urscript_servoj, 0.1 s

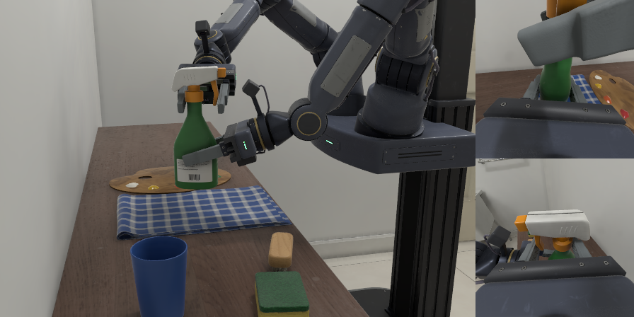R joints -33 70 11 61 67 18 76, 550 354 235, 25 89 -37, 96 -27 1, 61. L joints 47 39 17 112 124 41 -2, 567 339 140, 92 -24 -31, -26 -97 0, 50. Torso joints 530. Camera 673 1251 390, -20 -94 -27, -98 21 -1
servoj([-0.5790, 1.2212, 0.1978, 1.0732, 1.1662, 0.3202, 1.3198]) # right
rq_move(114) # right
servoj([0.8258, 0.6747, 0.2913, 1.9633, 2.1579, 0.7090, -0.0301]) # left
rq_move(139) # left
set_torso([0.530])

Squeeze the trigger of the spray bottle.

servoj([-0.5790, 1.2185, 0.1971, 1.0774, 1.1681, 0.3209, 1.3271]) # right
rq_move(89) # right
servoj([0.8220, 0.6737, 0.2923, 1.9608, 2.1614, 0.7034, -0.0273]) # left
rq_move(161) # left
